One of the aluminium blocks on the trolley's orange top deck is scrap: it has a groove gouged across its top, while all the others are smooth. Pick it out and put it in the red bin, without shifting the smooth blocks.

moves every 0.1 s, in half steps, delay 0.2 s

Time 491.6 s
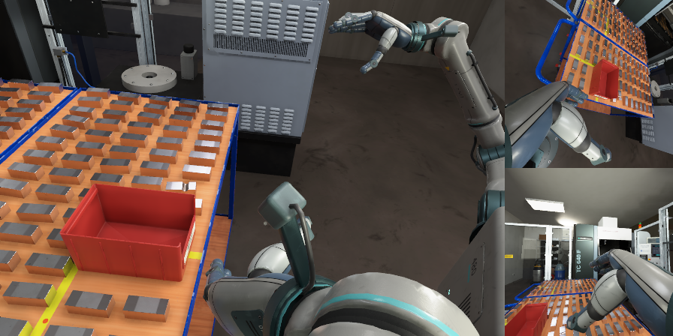C538 R556558435422550461437440549093t515490622i521603619m504605623r487605619l472601598e663613419 L507575309522538590576436508093t515510622i521397619m504395623r487394619l472398598e536600206

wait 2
Ri501500500r500493502l500498501
Ri502500500m501500500r500464501l501481507
Rm502500500r501441485l504457503
Ri502500500m502500500r503438464l509439482
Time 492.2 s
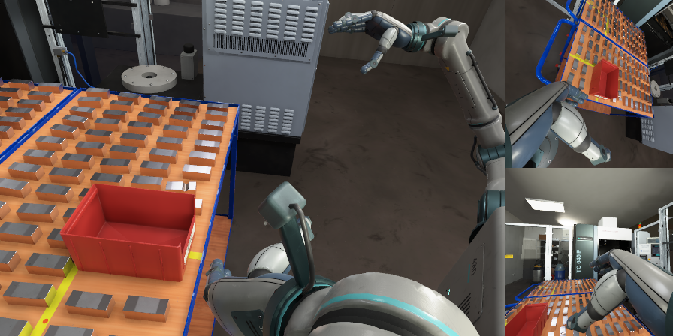C538 R556558435422550461437440549093t515490622i522603619m504605623r487602621l472600599e663613419 L507575309522538590576436508093t515510622i521397619m504395623r487394619l472398598e536600206

Rr505460461l509450468
Rr503483471
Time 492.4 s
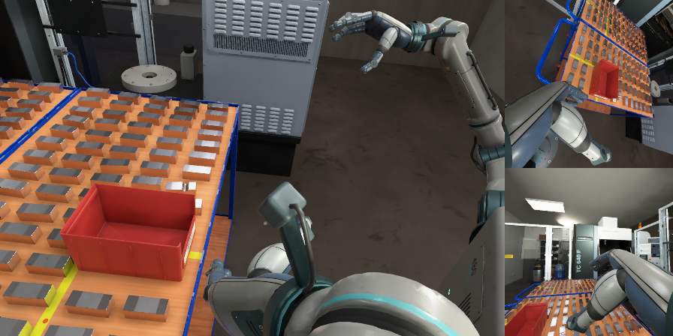C538 R556558435422550461437440549093t515490622i523603619m505605623r487560616l473573605e663613419 L507575309522538590576436508093t515510622i521397619m504395623r487394619l472398598e536600206

Rl503492483
Rt500501500i500499500m500499500r500498494
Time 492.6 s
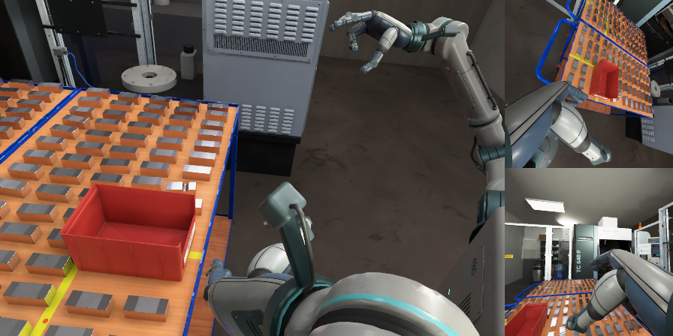C538 R556558435422550461437440549093t515490622i524603619m506605623r491534588l480536582e663613419 L507575309522538590576436508093t515510622i521397619m504395623r487394619l472398598e536600206

R492508499499502497500t500512500i500490503m500488500l501499497
R478520496496508494500
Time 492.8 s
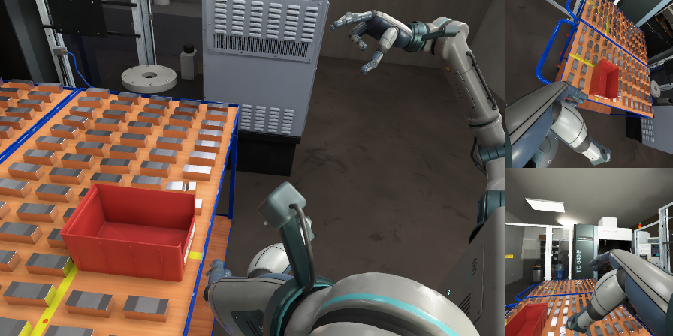C538 R556558435422550461437440549093t515490622i524603619m506605623r491532580l481533573e663613419 L507575309522538590576436508093t515510622i521397619m504395623r487394619l472398598e536600206

R458542492493514491500t500511500m500489500r500500499l501500499
R438560489491520486500t500512500i500490502m500489500
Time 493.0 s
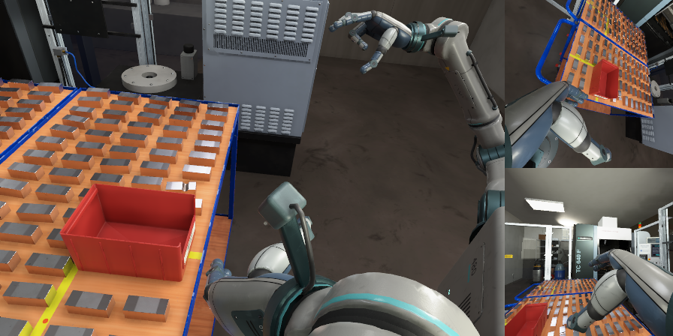C538 R555559435423550462437441550088t515496622i524598621m506599623r491531579l481532572e663613419 L507575309522538590576436508093t515510622i521397619m504395623r487394619l472398598e536600206

R425572488488524482500t500511500i500488501m500488500
R422576487488526482500t500510500i500488501m500488500
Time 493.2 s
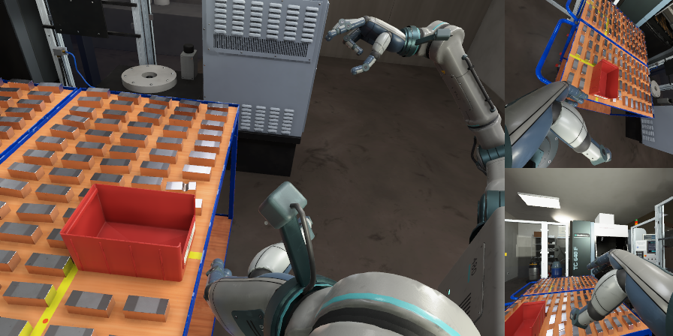C538 R550564434423553465438445556076t515502622i524594622m506593623r491531579l481532571e663612419 L507575309522538590576436508093t515510622i521397619m504395623r487394619l472398598e536600206

R423574487488526482500t500507500i500489500m500488500
R423574487488526482500t500505500i500492500m500495500
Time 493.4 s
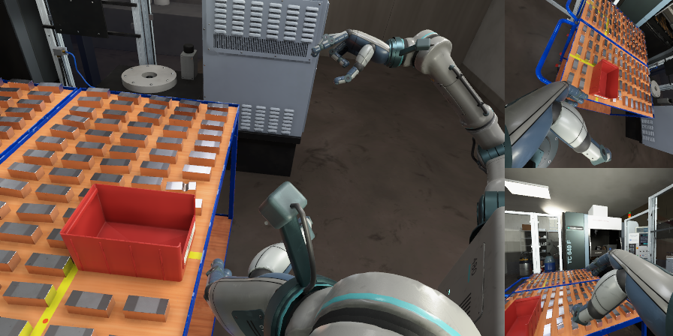C538 R541573433423556469439452564060t515510622i524585623m506585623r491531578l481532571e662609420 L507575309522538590576436508093t515510622i521397619m504395623r487394619l472398598e536600206

R422576487488526482500t500505500i500498500m500495500
R422574487488526482500t500505500i500497500
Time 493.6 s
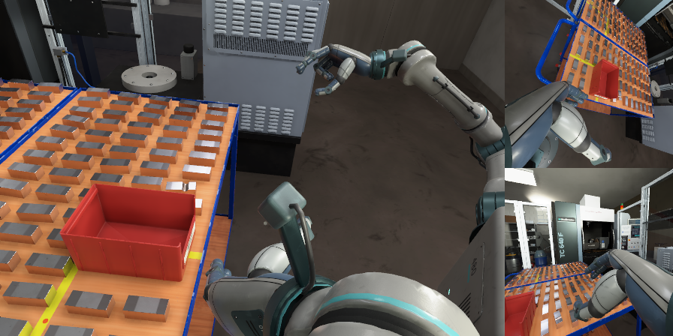C538 R533581432425560474443460571050t515514622i524579623m506578623r491531578l481532571e659604422 L507575309522538590576436508093t515510622i521397619m504395623r487394619l472398598e536600206

R422574487488526482500t500503499i499494499m500494499r500500498l501500499
R423574487488526482500t500501500i500498500m500499500r500500499l501500500
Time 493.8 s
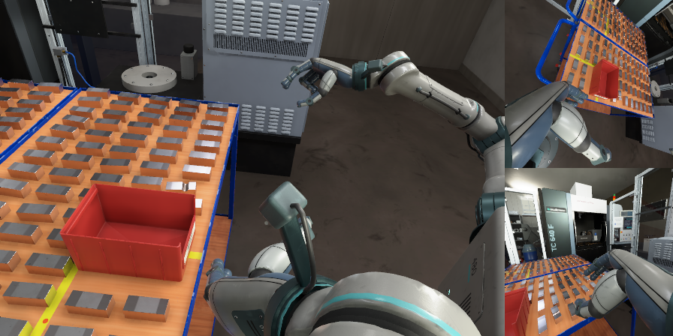C538 R525590430427564477447467578045t515517622i524577623m506576623r491531578l481532571e653597424 L507575309522538590576436508093t515510622i521397619m504395623r487394619l472398598e536600206

R423576487488526482500t500498500i500499500e409436508
R421576488488526480500t500501500i500502500e396442502
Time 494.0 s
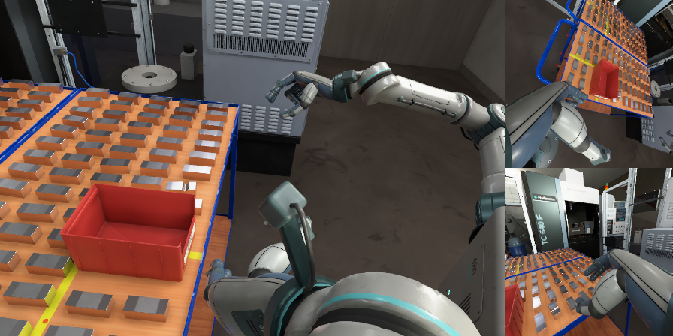C538 R516598429430568481452474584039t515519622i524573623m506573623r491531578l482532570e645590426 L507575309522538590576436508093t515510622i521397619m504395623r487394619l472398598e536600206

R423576487488526480500
R423576487488526482500m500501500
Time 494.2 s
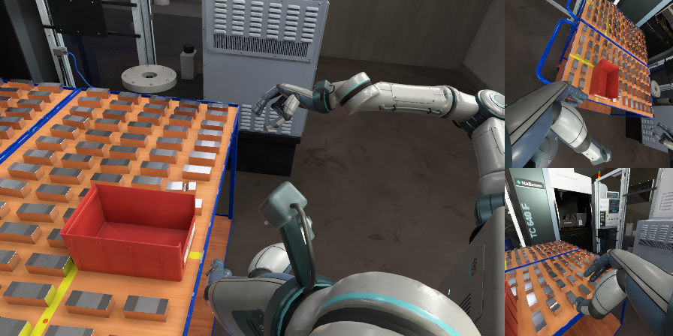C538 R508607428433572484459482589041t515518622i524574623m506574623r491531578l482532570e634583426 L507575309522538590576436508093t515510622i521397619m504395623r487394619l472398598e536600206

R423576487488526482500
R423576487488526480500
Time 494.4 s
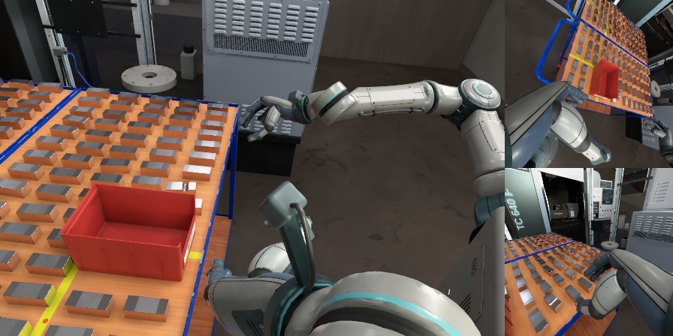C538 R500615426437576487467489594040t515519622i524575623m506574623r491531578l482532571e622578424 L507575309522538590576436508093t515510622i521397619m504395623r487394619l472398598e536600206

R427574489488524482500
R433570489489522485500e396512464
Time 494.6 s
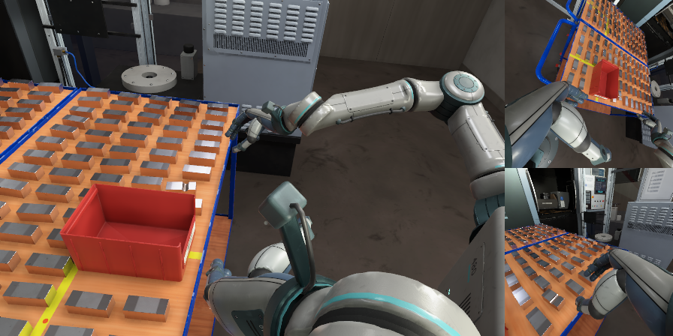C538 R492624425441580489475495597040t515520622i524575623m506575623r491531578l482532571e608576421 L507575309522538590576436508093t515510622i521397619m504395623r487394619l472398598e536600206

R450556491491518486500e418520468
R468536494495512492500
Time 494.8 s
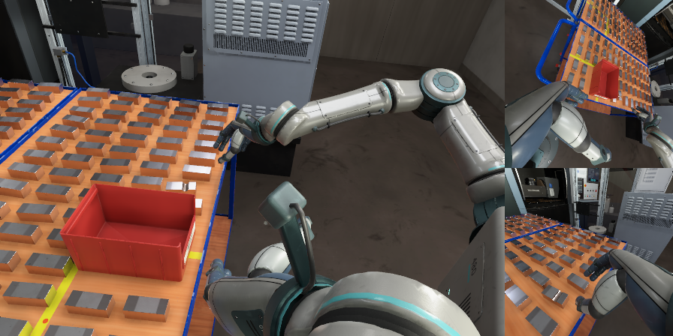C538 R484632424445583490484501599040t515520622i524575623m506575623r491531578l482532571e597577417 L507575309522538590576436508093t515510622i521397619m504395623r487394619l472398598e536600206

R484518498497506497500
hold
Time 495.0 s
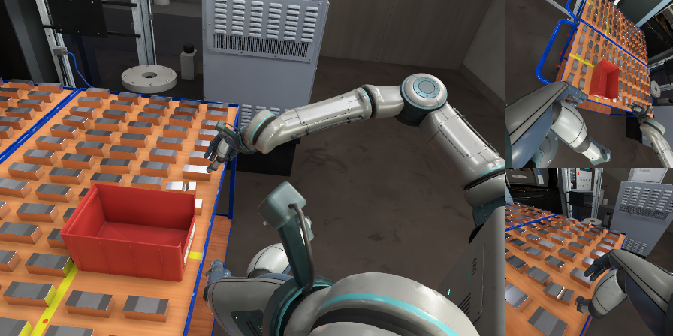C538 R479637423449586491490505599040t515520622i524575623m506575623r491531578l482532571e591578414 L507575309522538590576436508093t515510622i521397619m504395623r487394619l472398598e536600206

hold
hold
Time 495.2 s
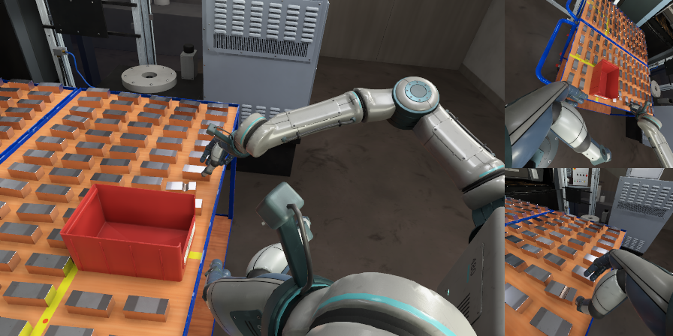C538 R478639423450586491492506599040t515520622i524575623m506575623r491531578l482532571e589579413 L507575309522538590576436508093t515510622i521397619m504395623r487394619l472398598e536600206

R497500501
R484506498503500499500
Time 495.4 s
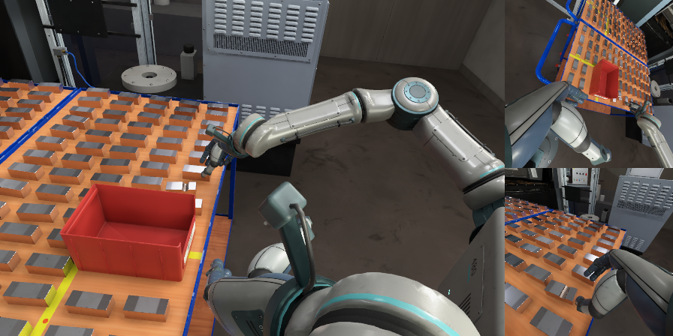C538 R478639423450586491492506599040t515520622i524575623m506575623r491531578l482532571e589579413 L507575309522538590576436508093t515510622i521397619m504395623r487394619l472398598e536600206

R467516496504500500500
R448532495506500500500
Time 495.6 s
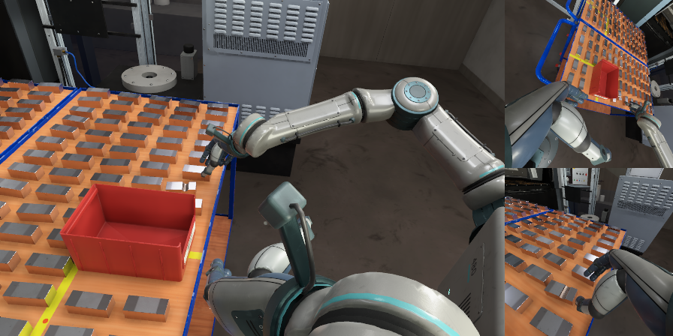C538 R477639423450586492492505600040t515520622i524575623m506575623r491531578l482532571e588579413 L507575309522538590576436508093t515510622i521397619m504395623r487394619l472398598e536600206

R440546494506500500500
R450556496
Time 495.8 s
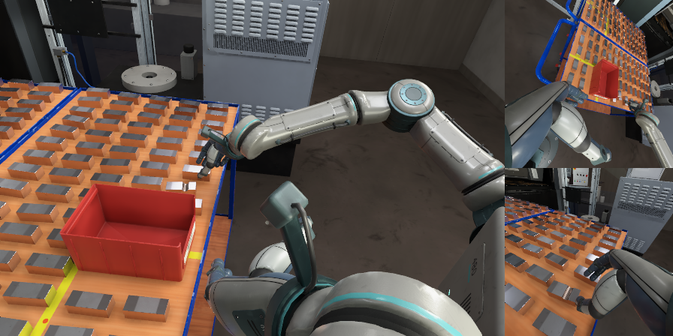C538 R473641422450586493492503600040t515520622i524575623m506575623r491531578l482532571e583581410 L507575309522538590576436508093t515510622i521397619m504395623r487394619l472398598e536600206

R468556498504500501500e467538481
R487550501e480530490
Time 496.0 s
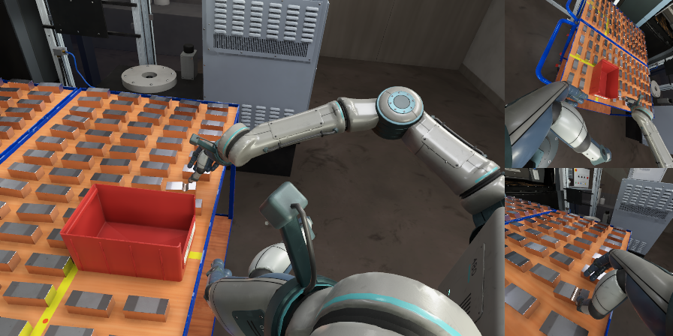C538 R467647422450586494491501600040t515520622i524575623m506575623r491531578l482532571e577585406 L507575309522538590576436508093t515510622i521397619m504395623r487394619l472398598e536600206

R496540500e491522496
R500528500e496516500
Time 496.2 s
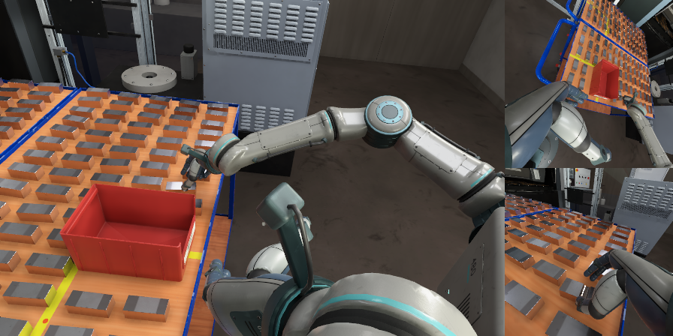C538 R464653422450586495491500600040t515520622i523575623m506575623r491531578l482532571e574589404 L507575309522538590576436508093t515510622i521397619m504395623r487394619l472398598e536600206

R501520498
hold
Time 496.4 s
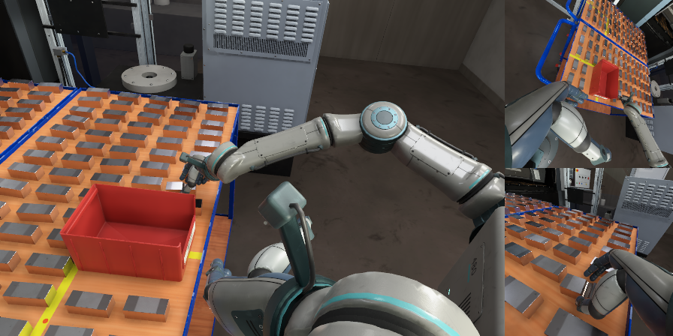C538 R464657422450586496491500600040t515520622i523575623m506575623r491531578l482532571e574591404 L507575309522538590576436508093t515510622i521397619m504395623r487394619l472398598e536600206

R500502500
hold
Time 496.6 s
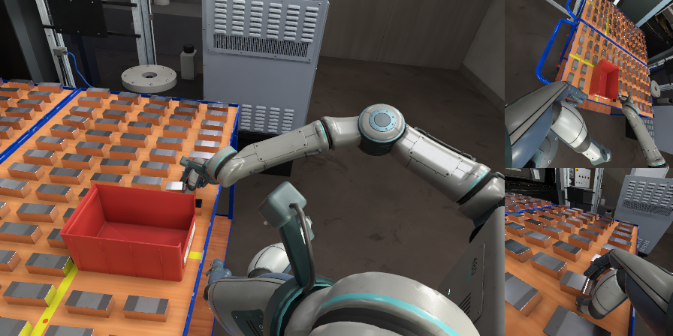C538 R464659422450586496491500600040t515520622i524575623m506575623r491531578l482532571e574591404 L507575309522538590576436508093t515510622i521397619m504395623r487394619l472398598e536600206

R500500500t500505500i500491500m500495500
hold
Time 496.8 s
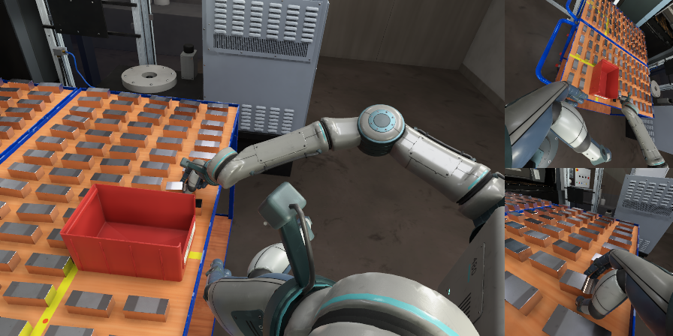C538 R464658422449586496491500600040t515520622i523575623m506575623r491531578l482532571e574591404 L507575309522538590576436508093t515510622i521397619m504395623r487394619l472398598e536600206

Ri500496500m500495500
Rt500504500m500495500
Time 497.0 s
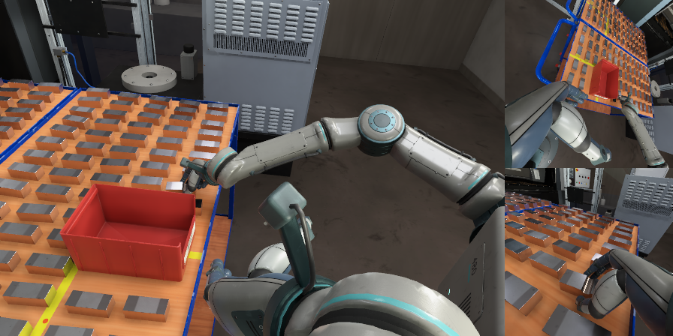C538 R464658422449586496491500600032t515523622i524569623m506572623r491531578l482532571e574591404 L507575309522538590576436508093t515510622i521397619m504395623r487394619l472398598e536600206

Rt500505499i500497500m500497499
Rt501517495i499489498m500492497r500499497l501500497
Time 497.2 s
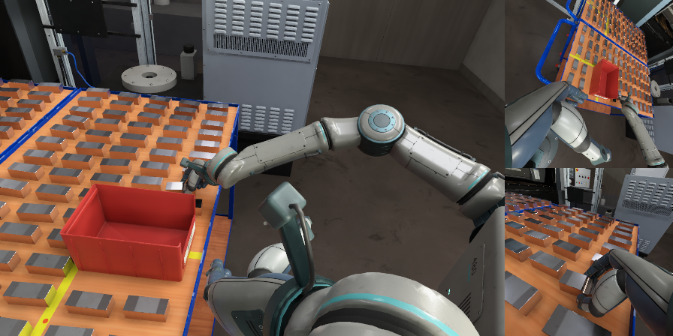C538 R464658422449586496491500600031t515524622i524569623m506569623r491531578l482532571e574591404 L507575309522538590576436508093t515510622i521397619m504395623r487394619l472398598e536600206

Rt503528489i498483496m500486494r500499496l502499496
Rt503531487i498483495m500484493r500499496
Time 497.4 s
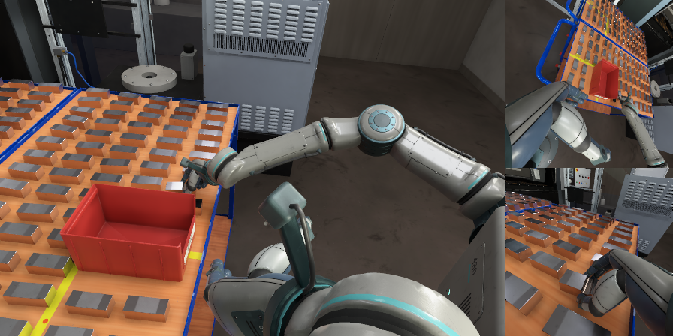C538 R464658422449586496491500600028t515525622i524568623m506569623r491531578l482532570e574591404 L507575309522538590576436508093t515510622i521397619m504395623r487394619l472398598e536600206

R500494500t503531487i498482495m499484494r500499496l502499496
R500486500r500499496l501499496
R500472500r500499496
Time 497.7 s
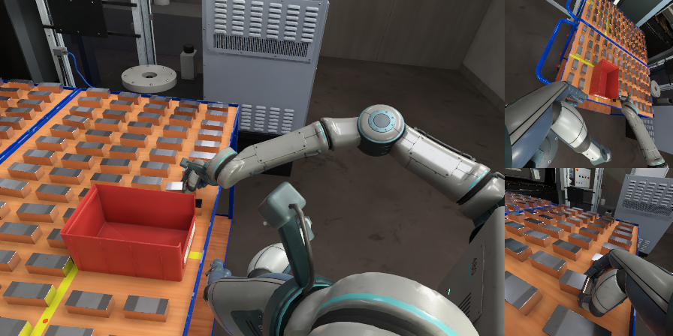C538 R464659422450586496491500600026t515526621i524567623m507568622r492530575l483531567e574591404 L507575309522538590576436508093t515510622i521397619m504395623r487394619l472398598e536600206

R500456500t504528489i498484496m500485495r500499496l501500496
R501444498t504526490i498485496m500487495r500499496l501500496
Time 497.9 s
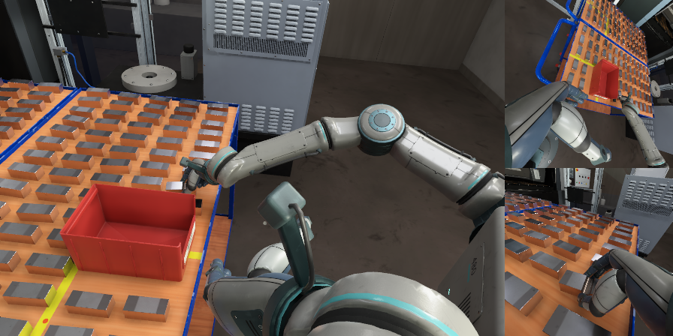C538 R464657422450586496491500600026t514526622i524567623m506568622r492530572l483531564e574590404 L507575309522538590576436508093t515510622i521397619m504395623r487394619l472398598e536600206

R502440501t504524491i498486497r500499496
R502446501t504522492i498487497m499489496r500499496l501500497e509482504
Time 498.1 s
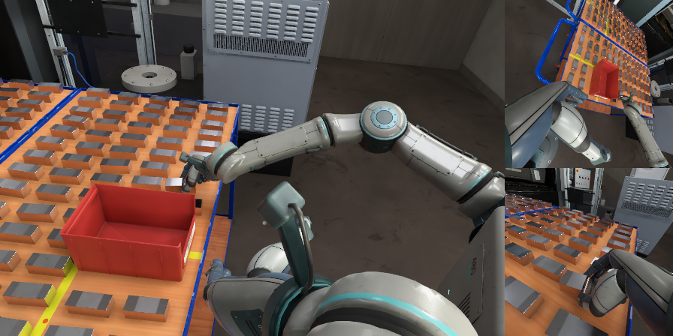C538 R464652422449586496491500600026t515526622i524567623m507568623r492529570l483530562e575587404 L507575309522538590576436508093t515510622i521397619m504395623r487394619l472398598e536600206

R500460500t503520493i498488497m499490496r500500496l500500498
R500476500t503519494i498489498m499491497r500500496
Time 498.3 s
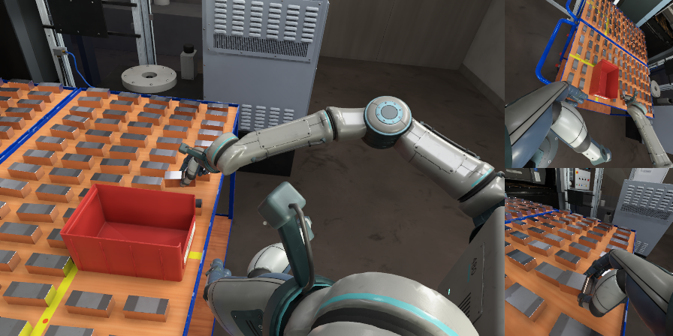C538 R464645422449586496491500600026t515526622i524567623m507568623r492528568l483530559e576585405 L507575309522538590576436508093t515510622i521397619m504395623r487394619l472398598e536600206

Rt502518494l500501499
R501496498r500500497
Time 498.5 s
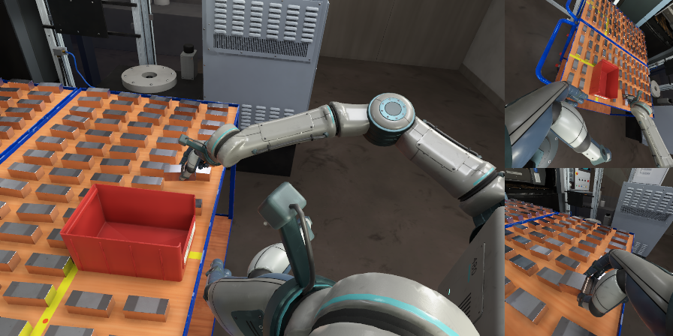C538 R464642422449586496491500600027t515526622i524567623m506568623r492528566l483530558e576584405 L507575309522538590576436508093t515510622i521397619m504395623r487394619l472398598e536600206

Rm500492497
Rr500501498
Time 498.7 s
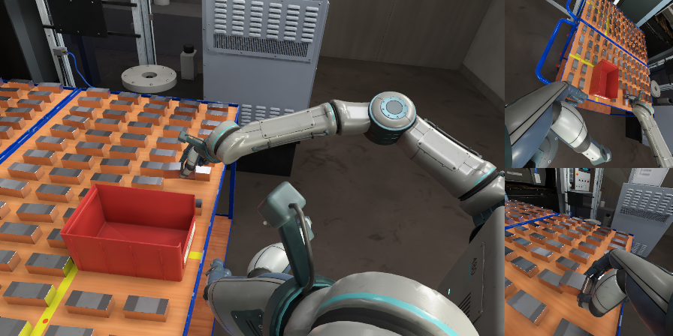C538 R464641422450586496491500600027t515526622i524567623m506568623r492528565l483531557e576584405 L507575309522538590576436508093t515510622i521397619m504395623r487394619l472398598e536600206

R500492500500498500500
R499476497500496500500
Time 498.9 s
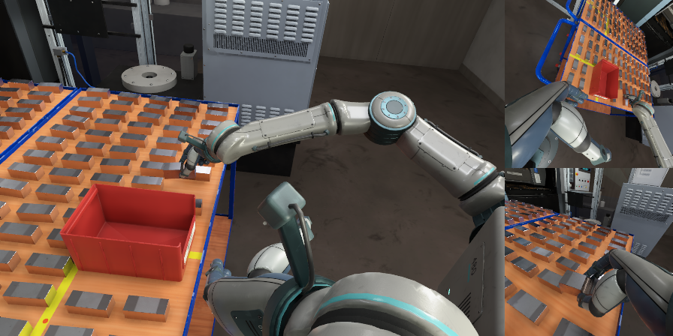C538 R464641422450586496491500600027t515526622i524567623m506568623r492528564l483531556e576584405 L507575309522538590576436508093t515510622i521397619m504395623r487394619l472398598e536600206

R494452487500492500500
R487430472502486501500
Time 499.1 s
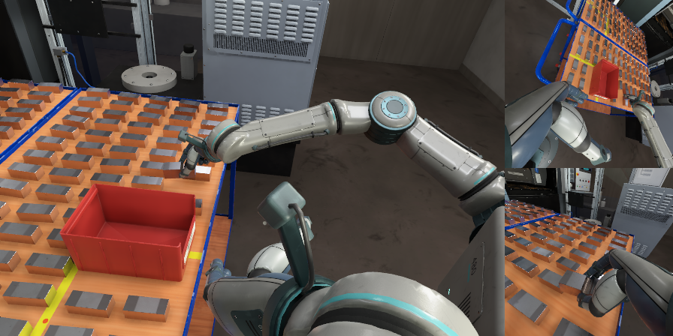C538 R463639421450586495490500600027t515526622i524567623m506568623r492529564l483531556e577583405 L507575309522538590576436508093t515510622i521397619m504395623r487394619l472398598e536600206

R476422452502482501500e496480483
R466426433500482500500e482490474
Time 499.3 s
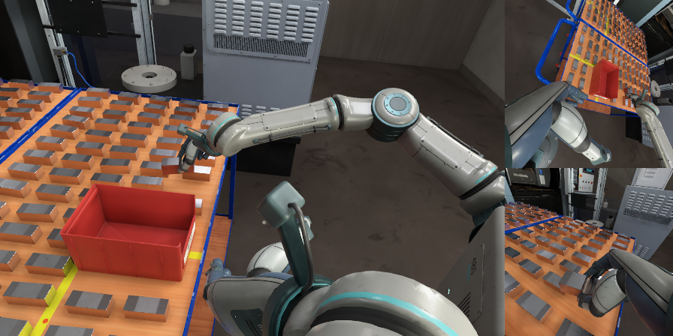C538 R462632419450586493485500599027t515526622i524567623m506568623r492529564l483531556e577580404 L507575309522538590576436508093t515510622i521397619m504395623r487394619l472398598e536600206

R460444420500482500500
R456458410500480500500
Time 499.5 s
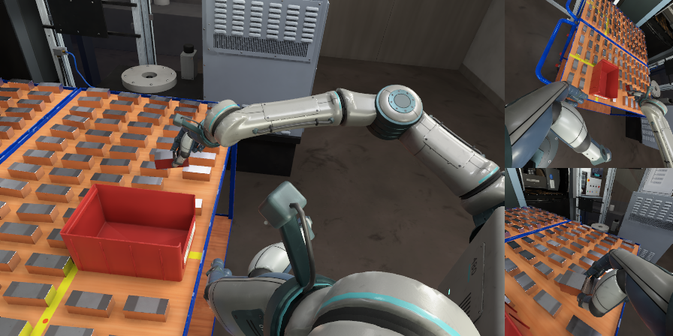C538 R459624412450586490478499598027t515526622i524567623m506568623r492529564l483531556e575579401 L507575309522538590576436508093t515510622i521397619m504395623r487394619l472398598e536600206

R453470405500480500500
R452482404500480500500e460512444
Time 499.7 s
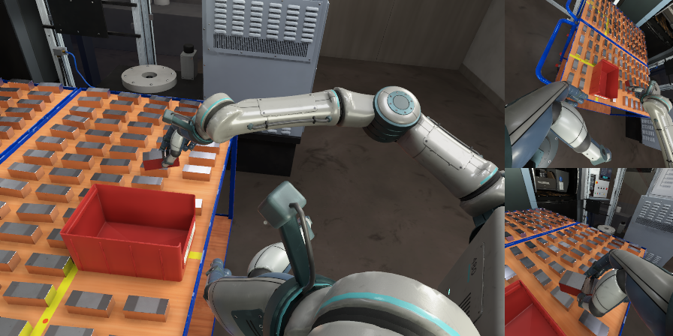C538 R454619402452586486471499596027t515526622i524567623m506568623r492529564l483531556e572578396 L507575309522538590576436508093t515510622i521397619m504395623r487394619l472398598e536600206

R451498406499480502500t503519494m499491497e458522443
R451512406499482502500e458530436
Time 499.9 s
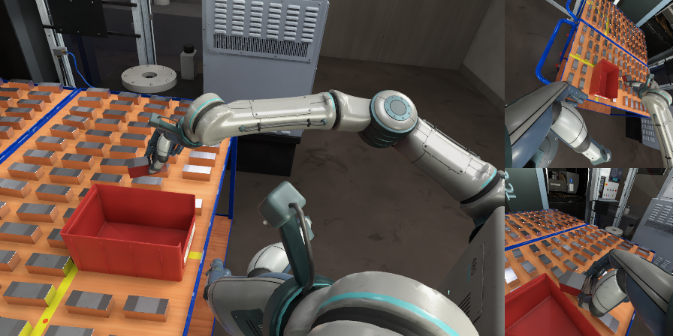C538 R449617391453587482464500593027t515526622i524567623m506568623r492529564l483531556e567579390 L507575309522538590576436508093t515510622i521397619m504395623r487394619l472398598e536600206

R454532414499482502500
R460556422499480502500
